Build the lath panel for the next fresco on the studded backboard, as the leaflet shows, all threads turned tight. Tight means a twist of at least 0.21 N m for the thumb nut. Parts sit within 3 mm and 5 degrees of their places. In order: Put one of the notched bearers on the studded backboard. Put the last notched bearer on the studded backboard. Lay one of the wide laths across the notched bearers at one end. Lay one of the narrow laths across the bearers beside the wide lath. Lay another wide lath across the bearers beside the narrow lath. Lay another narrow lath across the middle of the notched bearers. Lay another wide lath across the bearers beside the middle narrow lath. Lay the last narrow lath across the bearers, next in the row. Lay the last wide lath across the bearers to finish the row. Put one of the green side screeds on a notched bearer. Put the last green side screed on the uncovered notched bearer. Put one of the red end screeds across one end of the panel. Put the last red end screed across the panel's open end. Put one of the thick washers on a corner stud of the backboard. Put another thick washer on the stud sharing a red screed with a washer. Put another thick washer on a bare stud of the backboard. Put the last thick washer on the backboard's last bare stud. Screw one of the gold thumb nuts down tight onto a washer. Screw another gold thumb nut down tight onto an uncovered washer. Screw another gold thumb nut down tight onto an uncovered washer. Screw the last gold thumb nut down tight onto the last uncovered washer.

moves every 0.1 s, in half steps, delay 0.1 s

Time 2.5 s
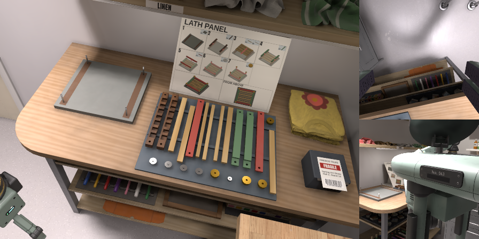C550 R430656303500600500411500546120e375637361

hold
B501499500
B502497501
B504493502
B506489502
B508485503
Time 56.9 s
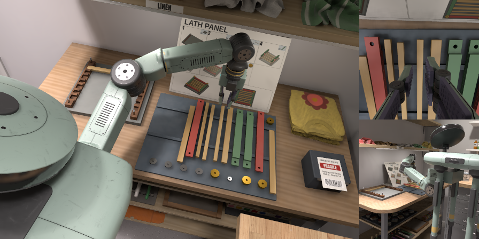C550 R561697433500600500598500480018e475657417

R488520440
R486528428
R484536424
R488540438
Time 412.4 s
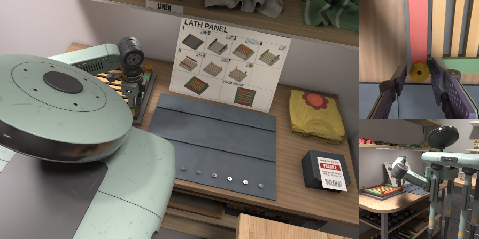C550 R477699425500600500509500600037e396652387

R500500500500496500500
R500500500
R500500500500500500481
hold
hold
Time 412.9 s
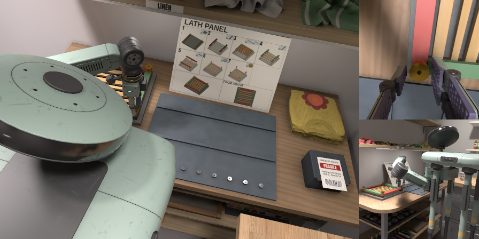C550 R477700425500600500507500600034e396651387

hold
hold
hold
R500500500500508500500
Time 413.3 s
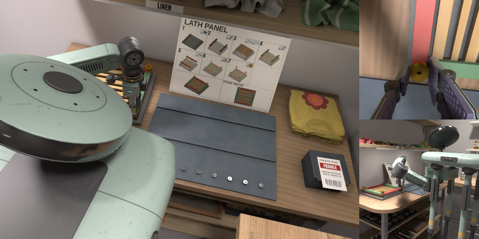C550 R477700425500600500507500600027e396651387

R500500500500546500500e494534522
R500500500500588500500
R500500500500608500500e498548533
R500500500500612500500e500524515
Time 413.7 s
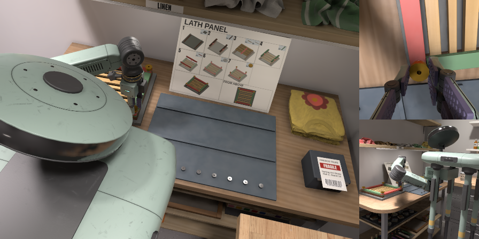C550 R477700425500600500548500588027e396660393

R500500500500614500500e500510506
R500500500500614500500e500500500
R500500500500612500500e501494497
R500500500500614500500e502498499
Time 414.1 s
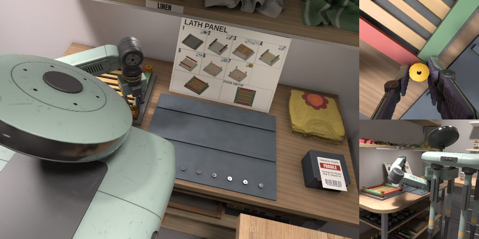C550 R477700425500600500594500534027e395661393

R502500499500612500500e503502503
R503500501500614500500e503498501
R503500501500614500500e502494499
R503500501500616500500e501500502
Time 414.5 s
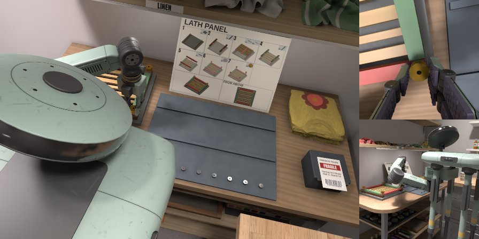C550 R477700425500600500583500444027e395661393

R502500499501612502500e502502504
R502500499501614502500e503496501
R502500499500614500500e502496499
R502500499500614500500e501502502
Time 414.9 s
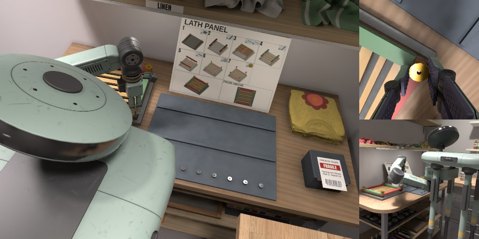C550 R477700425500600500524500403027e395661393

R502500499500614500500e501502502
R502500499500614500500e502496499
R502500499500614500500e501494497
R502500499500612500500e503500501
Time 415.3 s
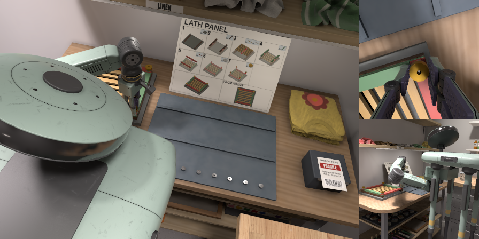C550 R477700426500600501444500417027e395661393

R502500499500614500500e503502503
R502500499498608501500e502494499
R500500500500462500500e500500500
hold
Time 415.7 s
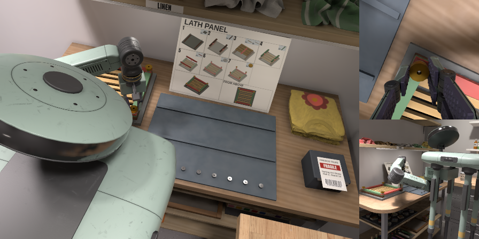C550 R477700426500600500402500482027e395660393

hold
hold
hold
R500500500500516500500
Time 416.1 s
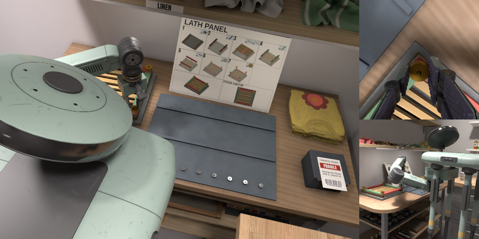C550 R477700426500600500414500450027e395661393

R500500500500532500500e499498498
R500500500500540500500e498488490
R500500500500538500500
R500500500500524500500
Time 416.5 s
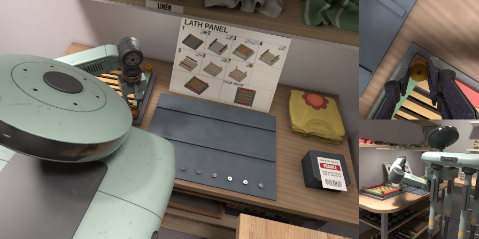C550 R477700426500600500406500466027e395660393

hold
hold
R500500500500504500511
hold
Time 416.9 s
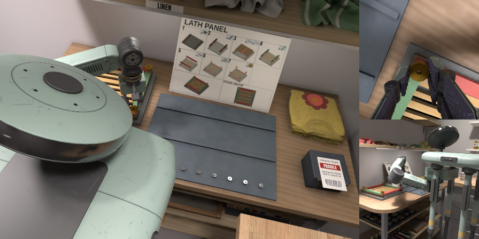C550 R477700426500600500403500475027e395661393

hold
hold
hold
hold
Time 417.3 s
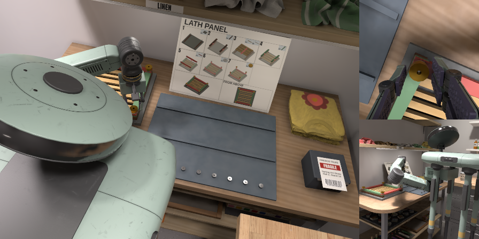C550 R477700426500600500403500476039e395662394

R500486500500500500507
R500468500
R500452504
R502444510e513468501
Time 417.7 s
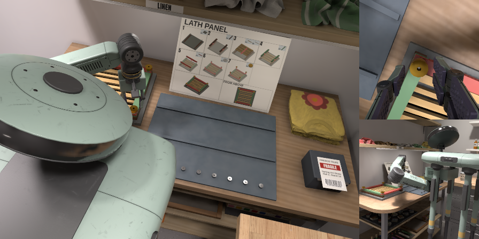C550 R477694426500600500403500476046e396659394

R504452526
R507470538
R506486536
R504496526
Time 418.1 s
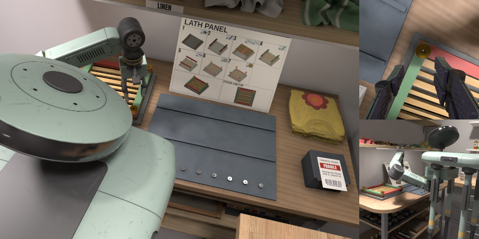C550 R478686432500600500403500476046e399655396

R502500514
hold
hold
hold
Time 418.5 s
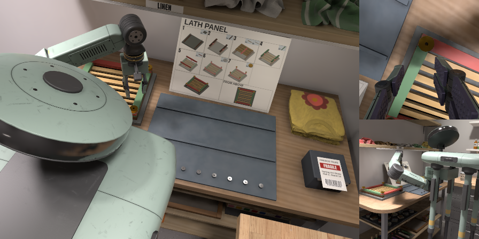C550 R478686434500600500403500476046e401655398

hold
hold
hold
hold
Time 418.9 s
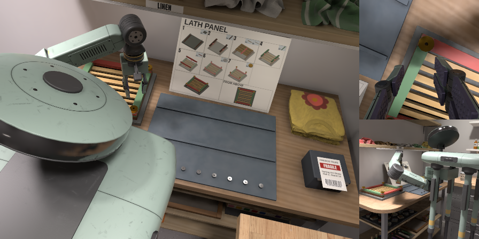C550 R478686434500600500403500476046e401655398

hold
hold
hold
hold
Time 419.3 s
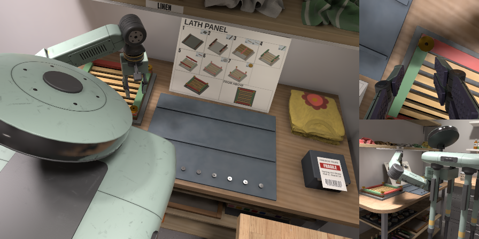C550 R478686434500600500403500476046e401655398

done
